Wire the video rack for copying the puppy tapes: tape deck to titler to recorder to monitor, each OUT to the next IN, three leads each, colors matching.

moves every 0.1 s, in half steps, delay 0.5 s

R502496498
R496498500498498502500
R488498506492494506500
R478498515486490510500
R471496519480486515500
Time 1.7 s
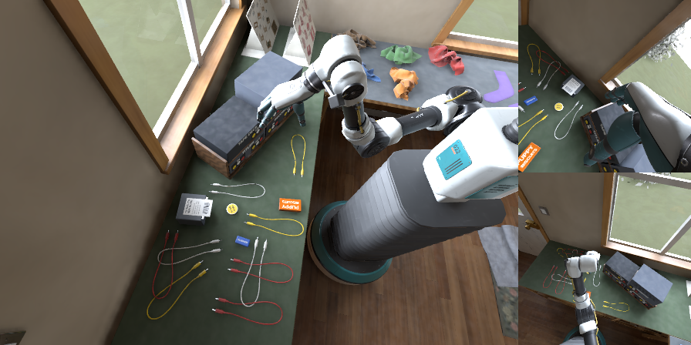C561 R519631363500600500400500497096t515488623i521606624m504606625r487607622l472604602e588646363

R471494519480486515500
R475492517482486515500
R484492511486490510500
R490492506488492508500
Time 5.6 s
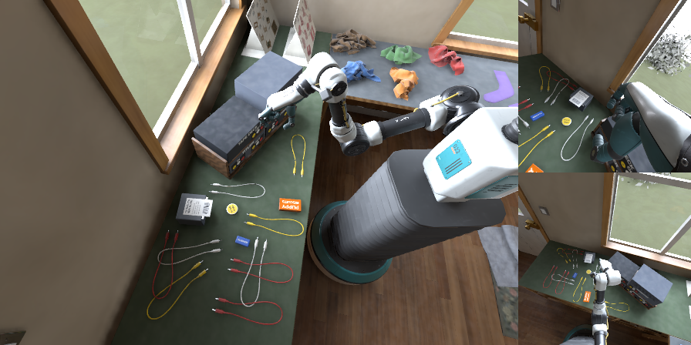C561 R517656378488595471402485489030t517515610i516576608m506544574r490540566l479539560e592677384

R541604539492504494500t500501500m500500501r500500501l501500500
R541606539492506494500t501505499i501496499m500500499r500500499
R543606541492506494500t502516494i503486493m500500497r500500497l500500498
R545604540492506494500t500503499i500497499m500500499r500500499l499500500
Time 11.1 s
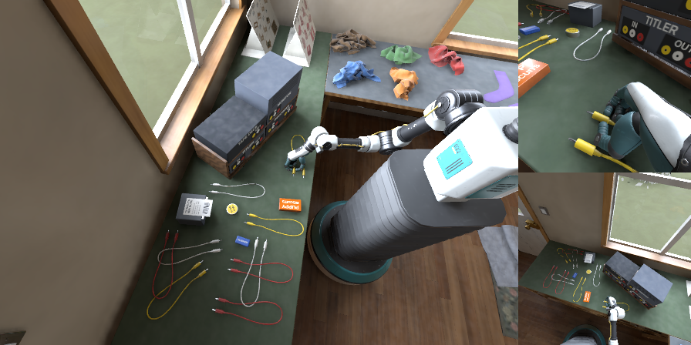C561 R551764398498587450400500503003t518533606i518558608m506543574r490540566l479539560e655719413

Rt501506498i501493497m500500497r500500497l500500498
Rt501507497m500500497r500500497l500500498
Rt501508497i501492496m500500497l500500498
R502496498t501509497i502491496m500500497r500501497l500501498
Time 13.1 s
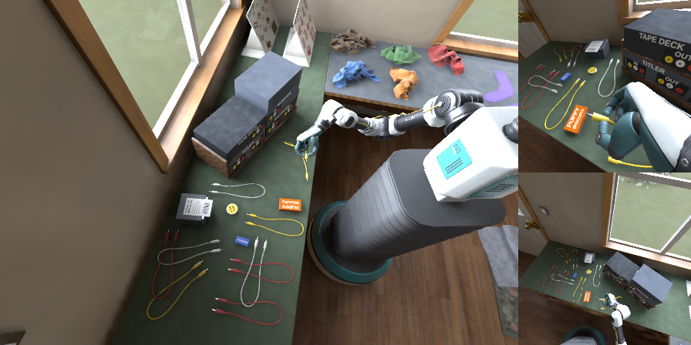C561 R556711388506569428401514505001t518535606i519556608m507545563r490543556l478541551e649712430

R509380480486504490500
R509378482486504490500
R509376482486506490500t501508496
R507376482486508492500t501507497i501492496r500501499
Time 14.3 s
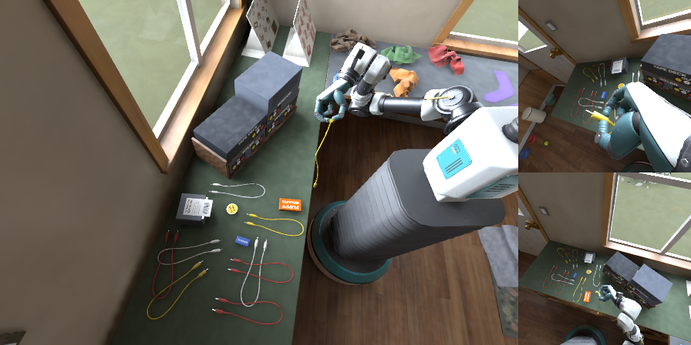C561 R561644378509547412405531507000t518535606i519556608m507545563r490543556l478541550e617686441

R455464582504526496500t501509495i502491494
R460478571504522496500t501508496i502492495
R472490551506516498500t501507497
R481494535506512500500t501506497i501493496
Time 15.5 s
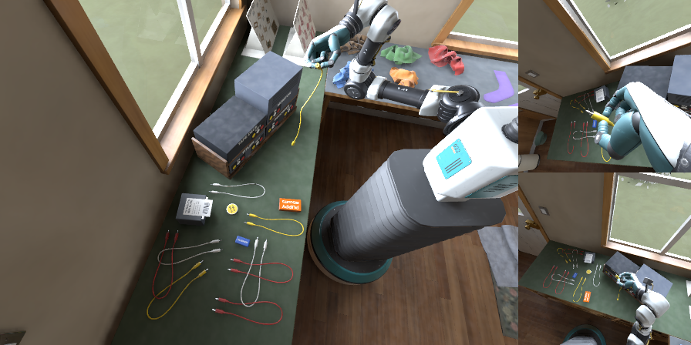C561 R546617403481545413412532535001t518534606i519556608m507545563r490543556l478541551e605664444

R504496496
hold
hold
R502496496
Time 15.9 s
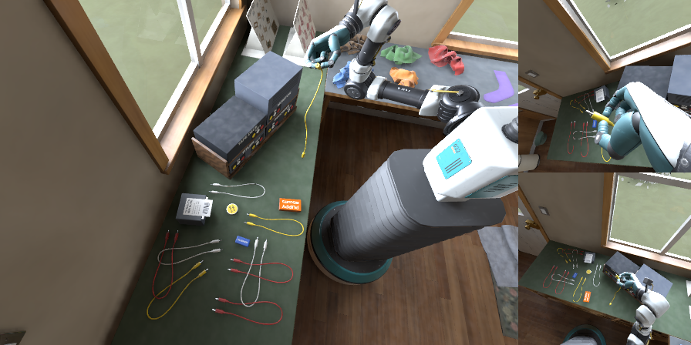C561 R546617403481545413412532535001t518534606i519556608m507545563r490543557l478542551e605664444

hold
B503503503
B511510512
B522521524
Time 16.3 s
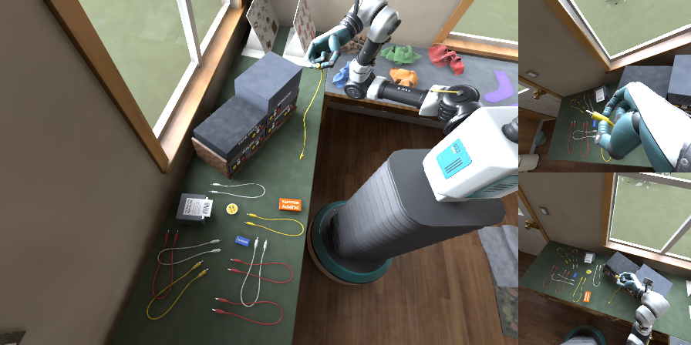C561 R546617403481545413412532535001t518534606i519556608m507545563r490543557l478542551e605664445

B531531534
B537537540
B537538541
B533533537
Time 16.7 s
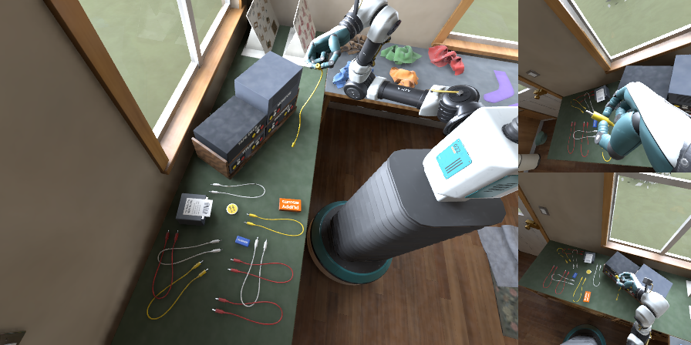C561 R546617402481545413412531535001t518534606i519556608m507545563r490543557l478542551e605664444

B524524527
B512512514
hold
hold
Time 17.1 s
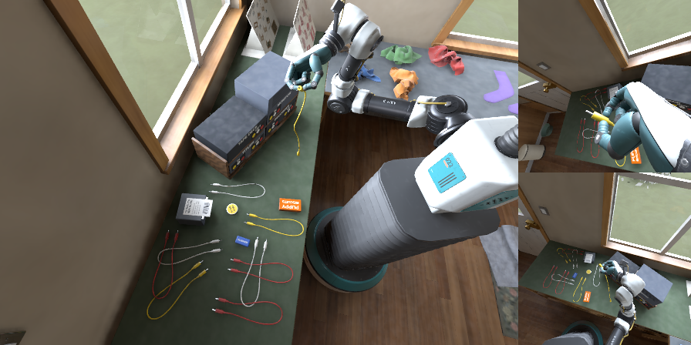C561 R528617374491545411409532526001t518534606i519556608m507545563r490543557l478542551e585665424

hold
hold
hold
hold
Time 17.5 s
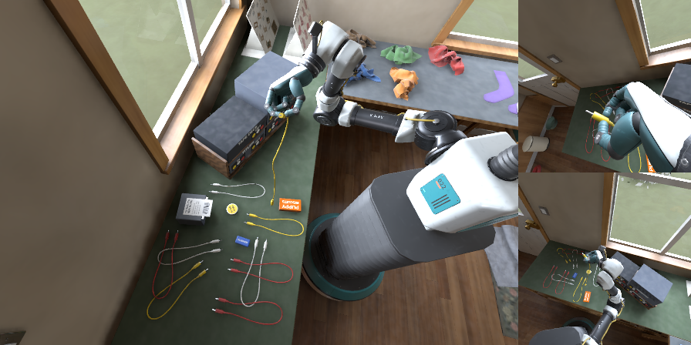C561 R518617355496546411407532520001t518534606i519556608m507545563r490543557l478542551e571664410

hold
hold
hold
hold
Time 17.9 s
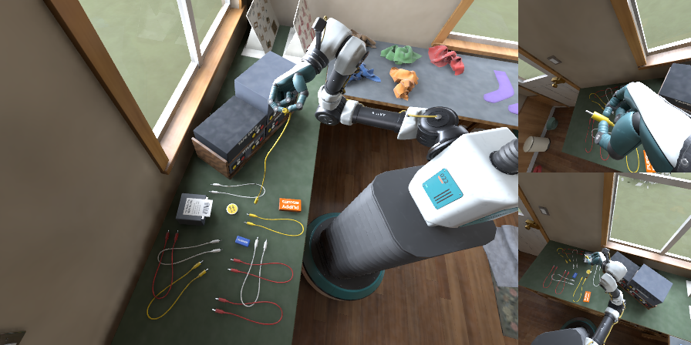C561 R519617358496545411407532520001t518534606i519556608m507545563r490543557l478542551e570664409

hold
hold
hold
hold
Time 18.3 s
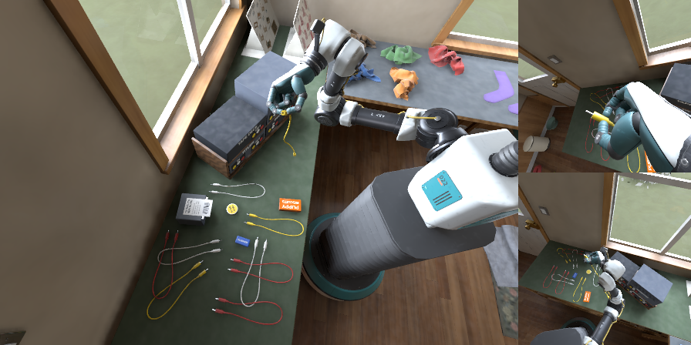C561 R519617357496545411407532520001t518534606i519556608m507545563r490543557l478542551e570664408

hold
hold
hold
hold
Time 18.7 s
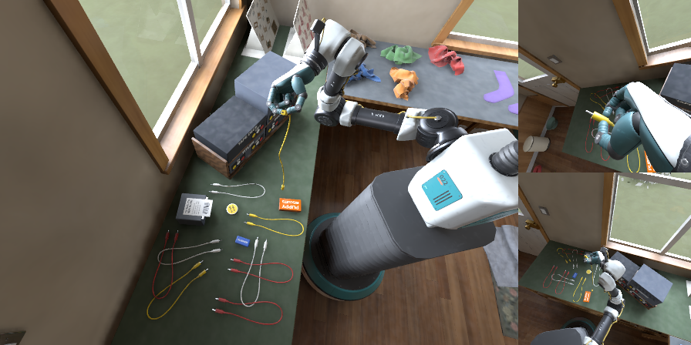C561 R519617357496545411407532520001t518534606i519556608m507545563r490543557l478542551e570664408

hold
hold
hold
hold
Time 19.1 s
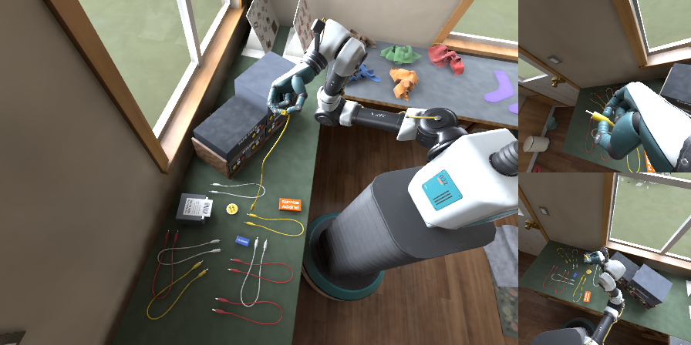C561 R519617357496545411407532520001t518534606i519556608m507545563r490543557l478542551e570664408

hold
hold
hold
hold
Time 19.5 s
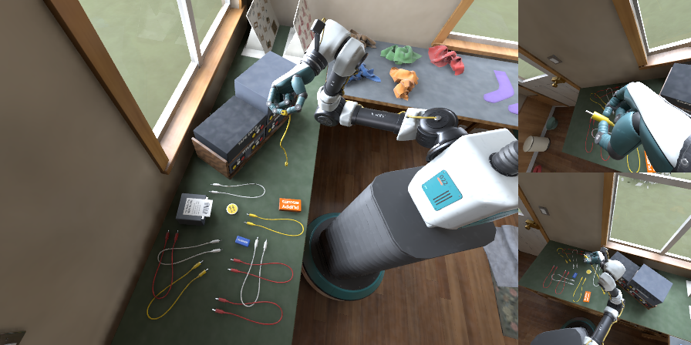C561 R519617357496545411407532520001t518534606i519556608m507545563r490543557l478542551e570664408

hold
hold
hold
hold
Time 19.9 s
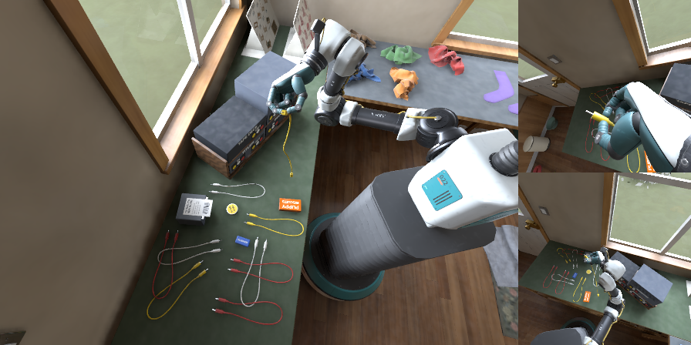C561 R519617357496545411407532520001t518534606i519556608m507545563r490543557l478542551e570664408

hold
hold
hold
R504498501505504507500
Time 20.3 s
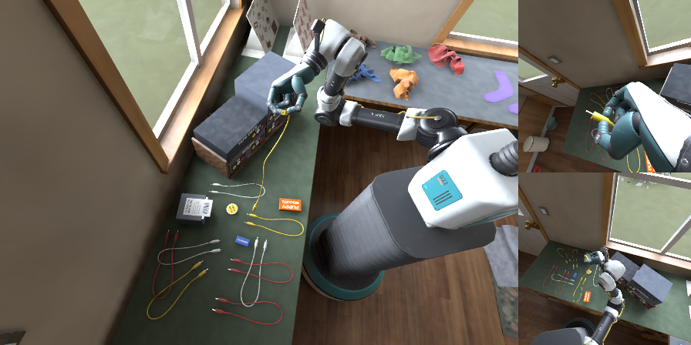C561 R519617357496545411407532520001t518534606i519556608m507545563r490543557l478542551e570664408

R504502503512506514500
R505506505519512521500
R505510507523514527500
R505512507524518530500
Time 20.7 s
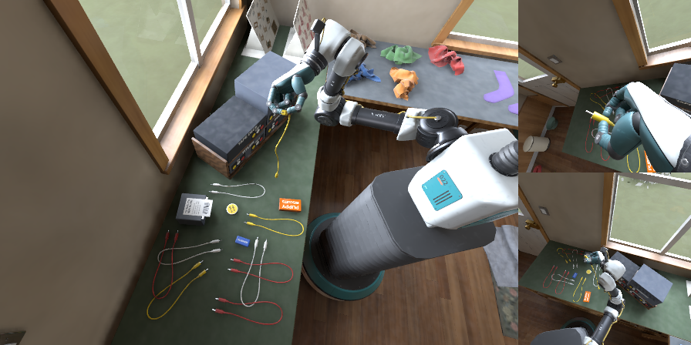C561 R519617357496545411407532520001t518534606i519556608m507545563r490543557l478542551e570664408

R505514509524520530500
R507516511522524529500t501505499i501494496
R506522513520526529500
R508526515514530528500
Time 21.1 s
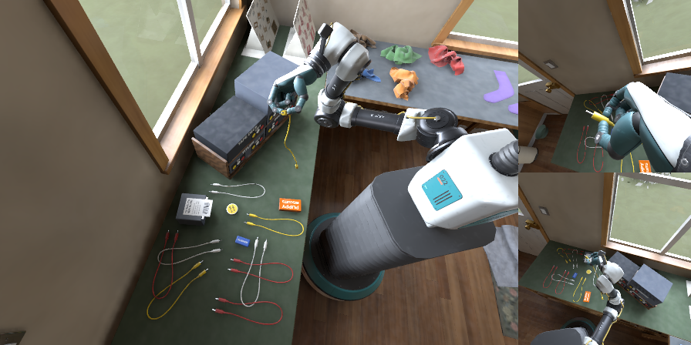C561 R519619359487552415406521527001t518534606i519556608m507545563r490543557l478542551e570666407

R508530517511534526500t500506498r500500499
R509536519505538521500t501507497i502493495
R511542522500540516500t501508497i502492495
R513548524497542510500t501509496i502491494
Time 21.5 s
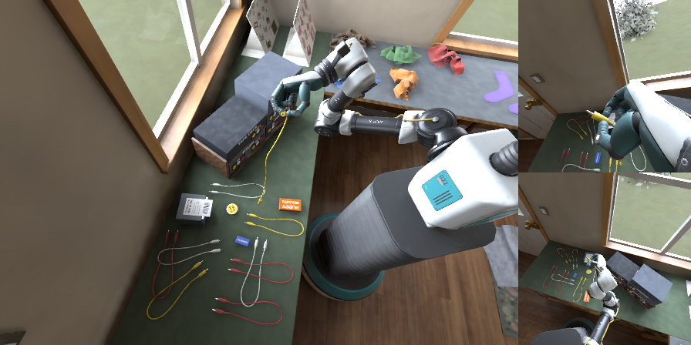C561 R518623362465559427409497542001t518534607i519556608m507545563r490543557l478542551e570673402

R513550526495544503500i502490493
R512554528497544495500
R514558528497544490500
R514560530500542486500t502510495i495490493
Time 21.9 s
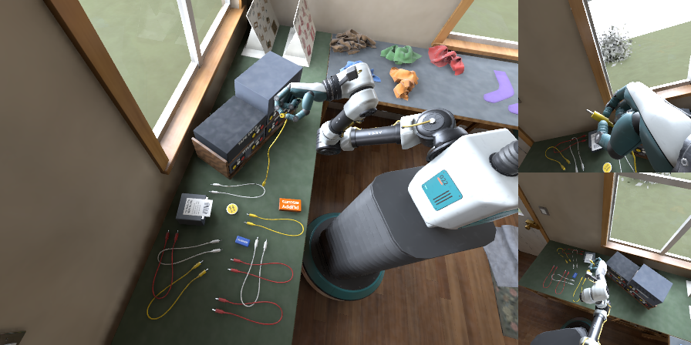C561 R518629366441555441422480560001t519534607i519556608m507545563r490543556l478541551e573686388

R514562530500542484500
R514566534502540482500
R515572536502540482500
R519578541502540482500t504510495
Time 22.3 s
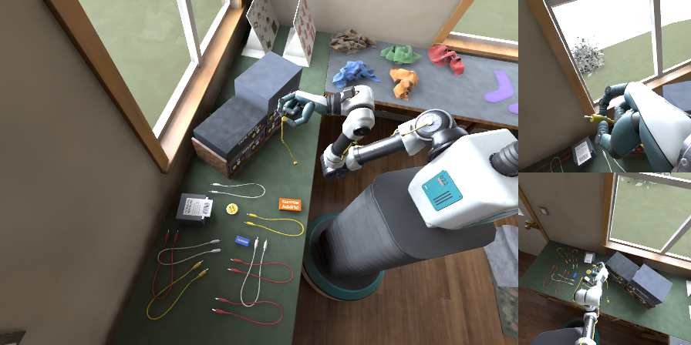C561 R520639373426553459442481579000t517534607i526554607m507545563r490543556l478541551e578697368

R520588545502540484500t503507497i497493496l500500499
R523596552502538486500t502504497i497495497
R525602556499534490500l501500500
R526602558497528495500
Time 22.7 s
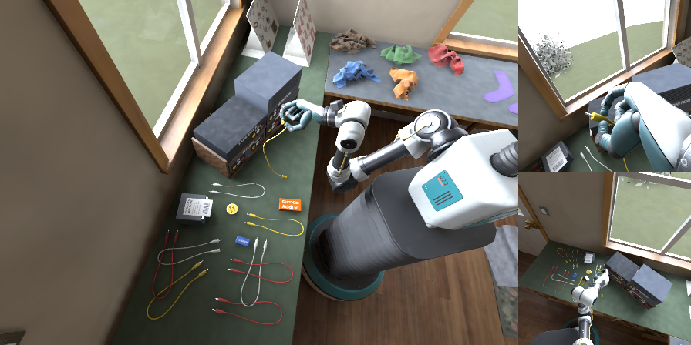C561 R522652380424561479464486592000t517535607i523555608m507545563r490543556l478541551e585703357

R526602558494522497500t500505498i500496498
R528602558492520499500
R530602559490518497500
R532600559491518495500
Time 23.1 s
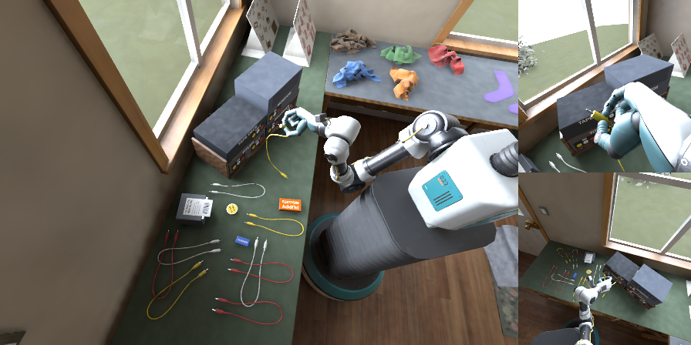C561 R526670390427569499487488598001t519534607i520556608m507545563r490543556l478541551e597711360

R532600559489520492500t501506498i501495497
R532596559489524490500t501507497i501494496
R534596561492528487500t501508497i501493496
R534596561494532483500t501509496i502492495
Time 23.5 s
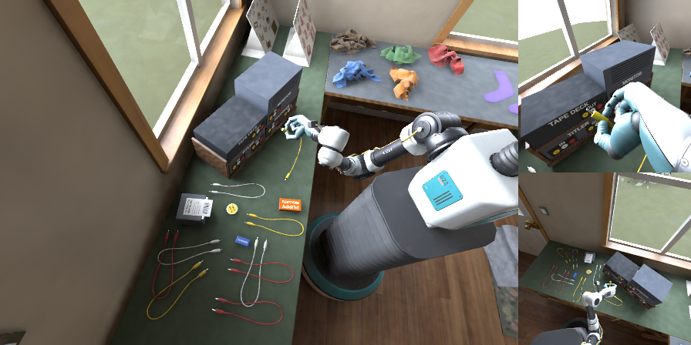C561 R531691402429570507502492600001t519534606i519556608m507545563r490543556l478541551e616718379

R532596561495536481500t501508497i502493496
R522594560496538481500t501508496i502492495
R510594562496538481500t501509495i501491494
R485592563496538483500t501510495i501490494
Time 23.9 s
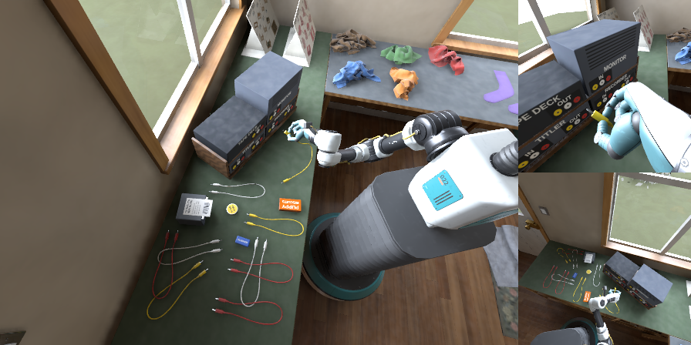C561 R537710414434574511515499599001t519534607i519556608m507545563r490543556l478541551e631716399

R463588562494536485500
R451574552491530489500
R450560540491522491500
R460542527493516495500
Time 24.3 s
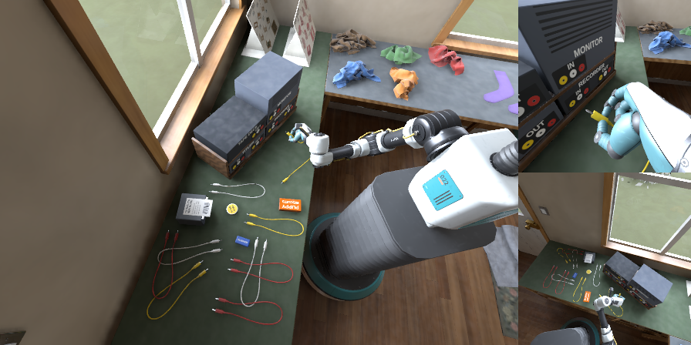C561 R543730427447582523538498593001t519535607i520556608m507545563r490543556l478541551e635713405

R473526519494512497500
R486510510
R495500503t501507497i497492495
Rt501504498i497495497
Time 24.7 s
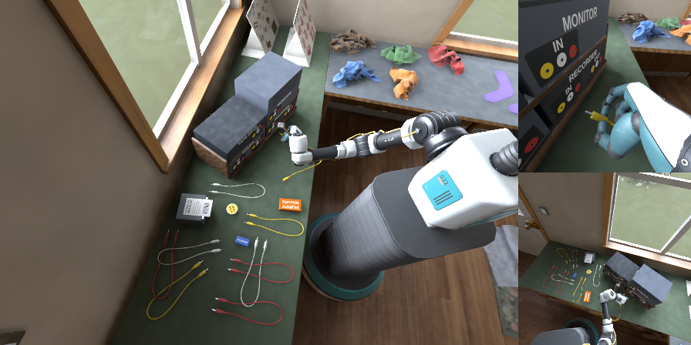C561 R537746439461587529557498582000t519535607i523556608m507545563r490543556l478541551e623713403

hold
hold
hold
hold
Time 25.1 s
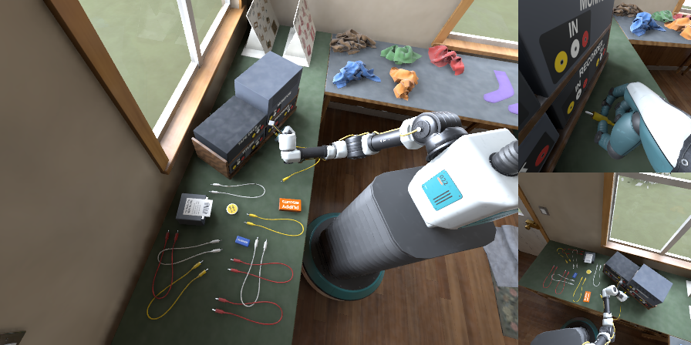C561 R532752442465589529563500578000t519535607i523556608m507545563r490543556l478541551e613712400

R500496498
R498496500
hold
hold
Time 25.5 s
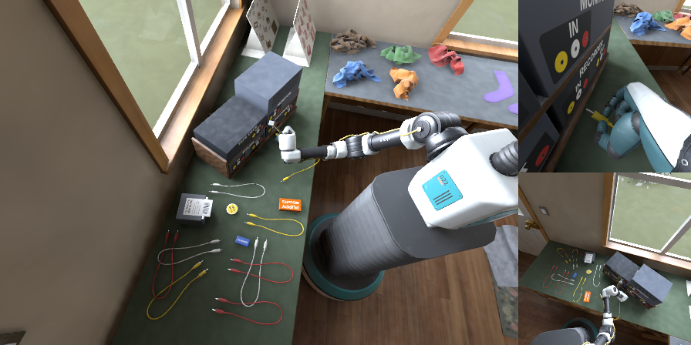C561 R532752442464589529562500578001t519534607i519556608m507545563r490543556l478541551e613712400

R502496498
hold
R498500502
R490506511498496500500
R484512516
R481514520498494500500
R484512516
R486504512
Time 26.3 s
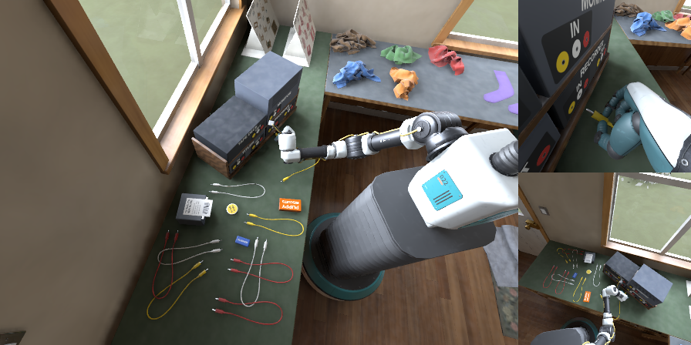C561 R532752442464589529562500578001t519534607i519556608m507545563r490543556l478541551e613711400

R489498507500498500500
R491496507
R493496505
hold
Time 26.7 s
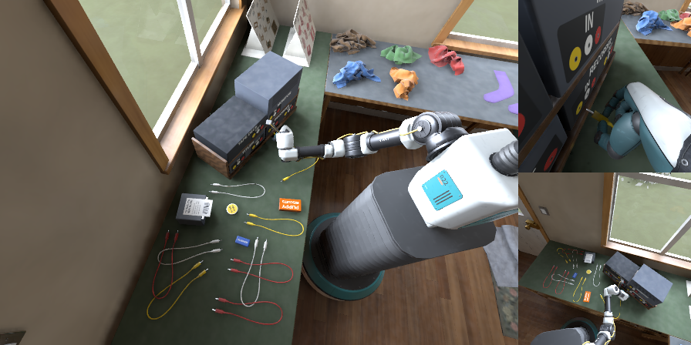C561 R529755446464589527560500580001t519534607i519556608m507545563r490543556l478541551e611710400

Rt500506497
Rt500507496i501494496
Rt500508496i501493496
Rt500509496i501492495
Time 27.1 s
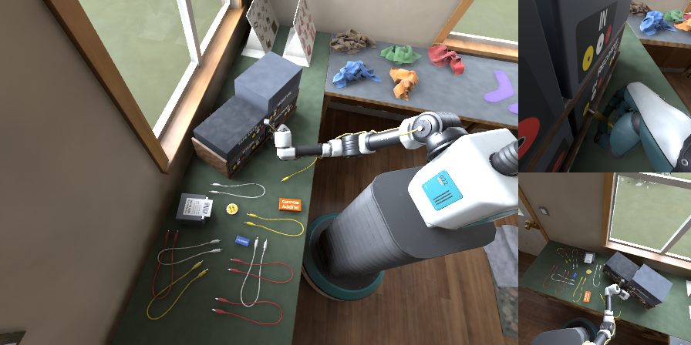C561 R527756447464590526559500581001t519534607i519556608m507545563r490543556l478541551e608710400

R502496498t501510495i502491495
R507496495
R511498491
R512498489t500507497i501493496
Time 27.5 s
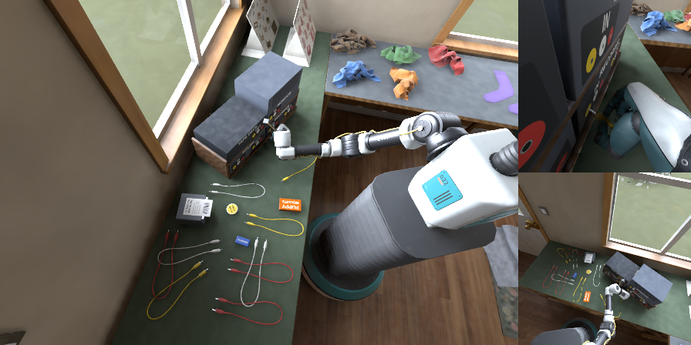C561 R526755448464589526559500581001t519534607i519556608m507545563r490543556l478541551e608709400

R509498491t500504498i500495497
R507496495
R505496497
Rt500505498
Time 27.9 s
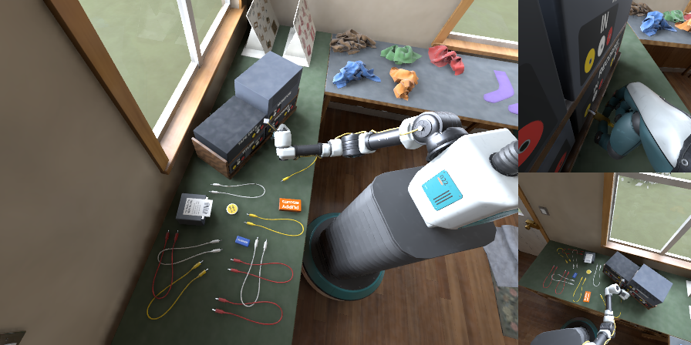C561 R527755447464589526559500581001t519535606i519556608m507545563r490543556l478541551e608709400

hold
hold
R495496503
R489498509502502500500
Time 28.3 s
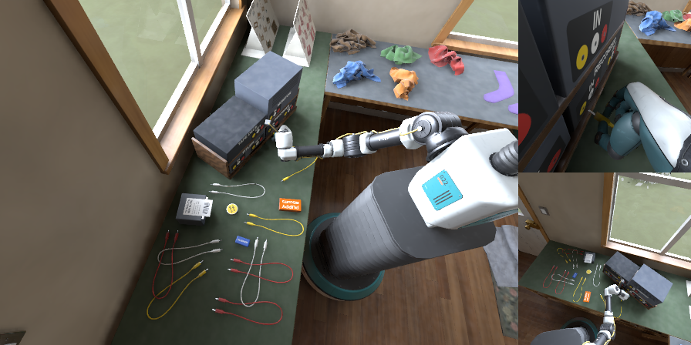C561 R528755446464589526559500581001t519534607i519556608m507545563r490543556l478541551e610710400

R486498512
R488498511
R491496505
hold
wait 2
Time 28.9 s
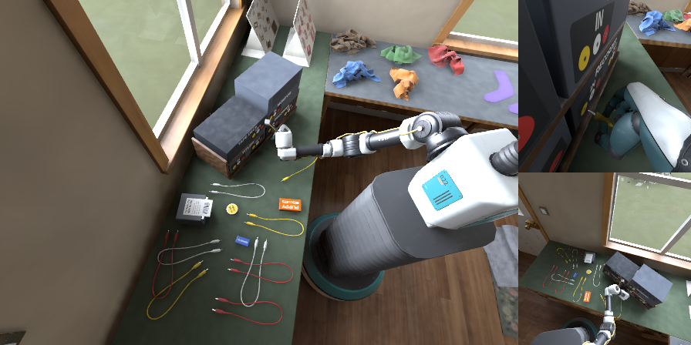C561 R527755447464589527559500580001t519534607i519556608m507545563r490543556l478541551e609710400

R506496497r500500501
R511496493
R513498492
R511498491
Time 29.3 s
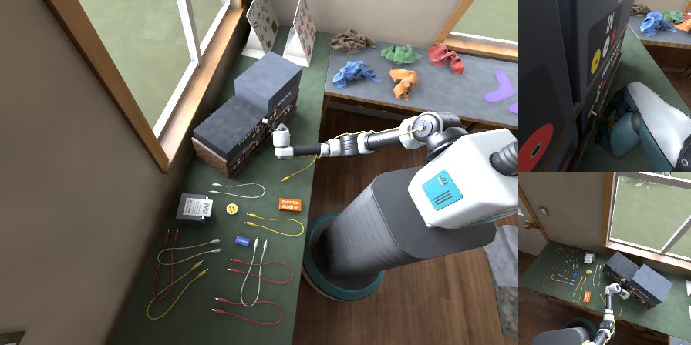C561 R525755448464589527560500580001t518534607i519556608m507545563r490543556l478541551e606709399

hold
hold
hold
hold
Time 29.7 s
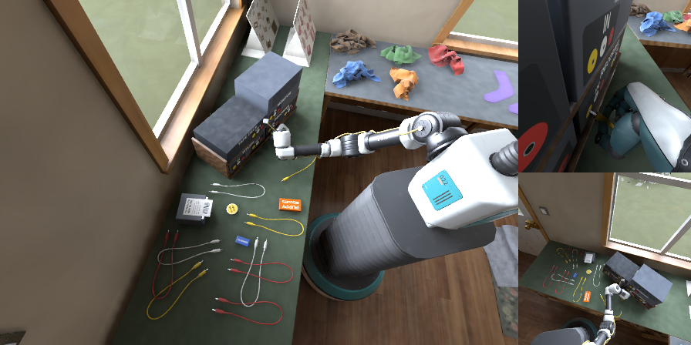C561 R526755448464589527560500580001t518534607i519556608m507545563r490543557l478541551e607709400

hold
R499492496500498502500
R495488495
R492488499
R492492503
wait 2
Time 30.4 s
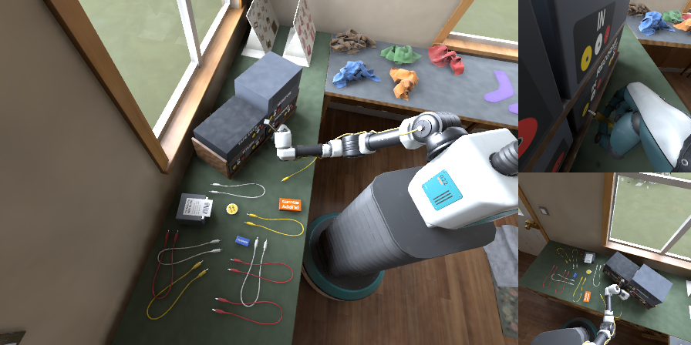C561 R527755447464589527560500580001t518534607i519556608m507545563r490543557l478541551e608710400

hold
R500490502
R500484502
R498480502
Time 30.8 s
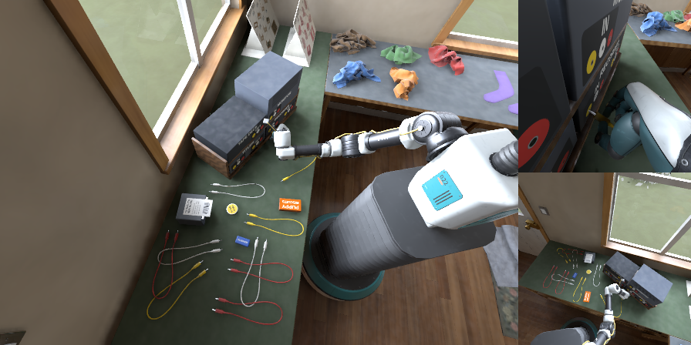C561 R525754447463589527559500581001t518534607i519556608m507545563r490543557l478541551e608709400

R498480502
Rt501506497i501494497r500500499
R500490502502500500500t502508496i502493496
Rt502509496i502492496
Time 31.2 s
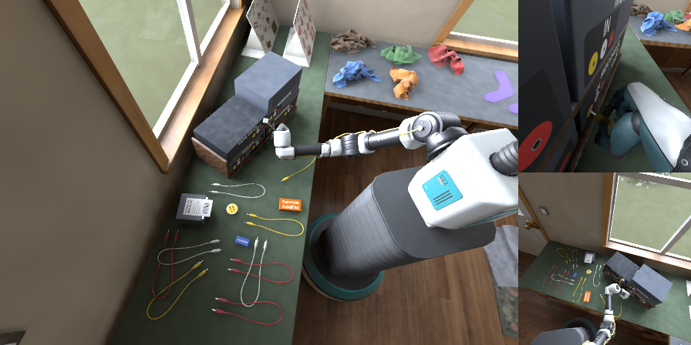C561 R525754448463589527559500581001t518534607i519556608m507545563r490543557l478541551e607709400

R500496500t502510495i502491495
Ri501490494
hold
R503496496t502510495
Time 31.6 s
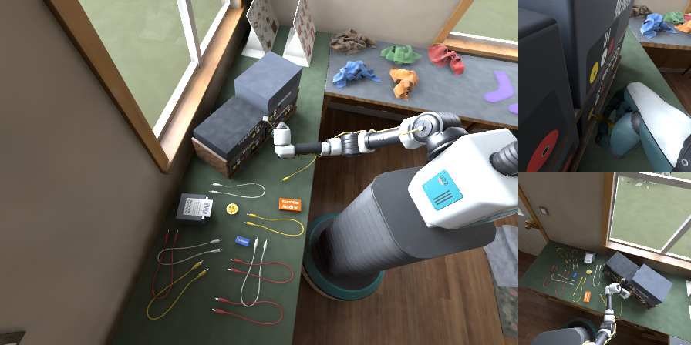C561 R525752448463589527559501581001t518534607i518556608m507545563r490543556l478541551e607709401

R511496491i502491495
R516496488t502508496i502492495
R516496488t501505497i501495497
R511496491
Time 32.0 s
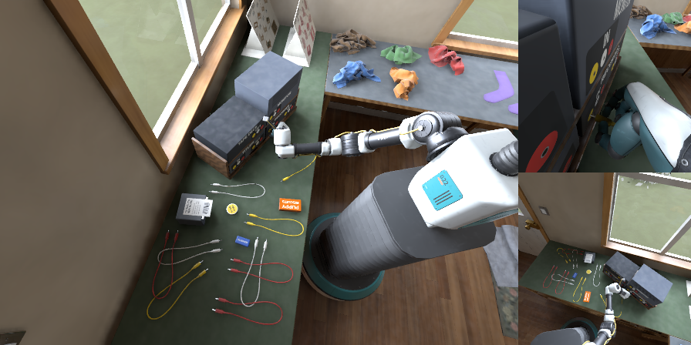C561 R525751448463589527559500581001t518534607i518556608m507545563r490543556l478541551e607709401

hold
hold
hold
R493504505500502500500
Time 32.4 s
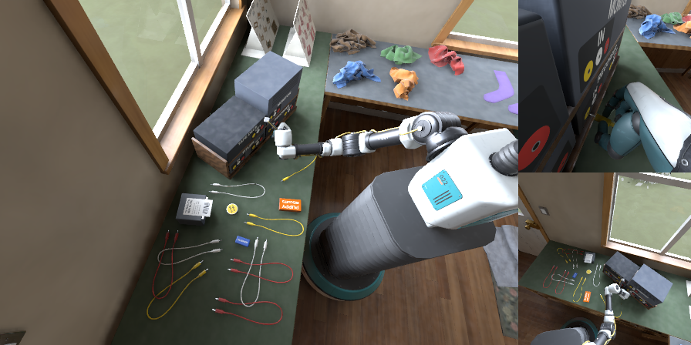C561 R527751447463589527559500581001t519534607i519556608m507545563r490543556l478541551e609709401

R489510509
R486510510
R491502507
R495496505
R498496502
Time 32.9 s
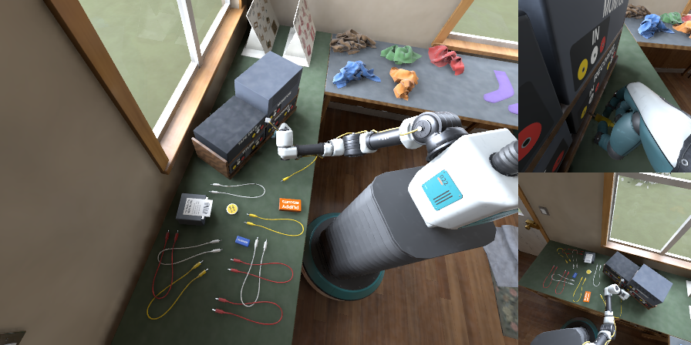C561 R528751446463589527559500581001t519534607i519556608m507545563r490543556l478541551e610710401

hold
R500496498
Rt500507497i501494497
R503496496t500508496i501492496
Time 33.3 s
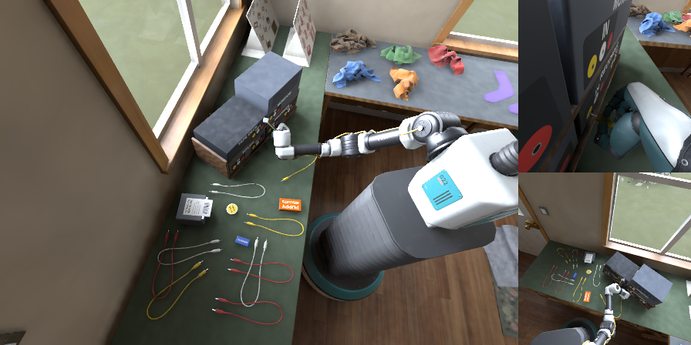C561 R525754448464589527560500580001t519534607i519556608m507545563r490543556l478541551e607709400

R507496495t500507497i501493497
R516498488t500505497i501495497
R525498481
R532496474
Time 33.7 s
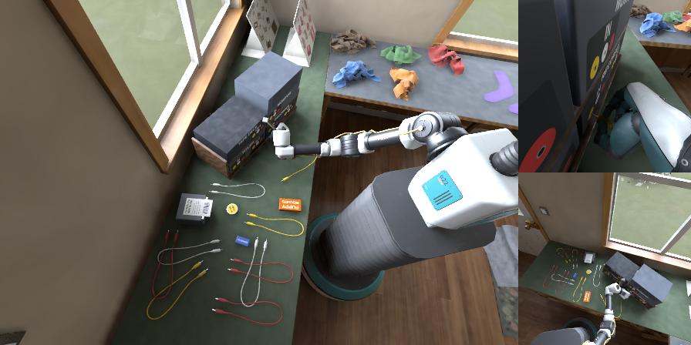C561 R525753448463589527560500580002t519534607i519556608m507545563r490543556l478541551e607709400

R538496471
R534496474
R520498485
R507496495500502500500
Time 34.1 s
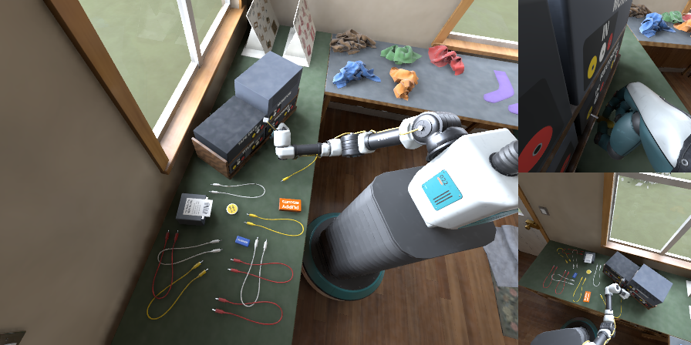C561 R526753448463589528560500580002t519534607i518556608m507545563r490543556l478541551e608709400

hold
hold
R512504502
R522512505502498502500
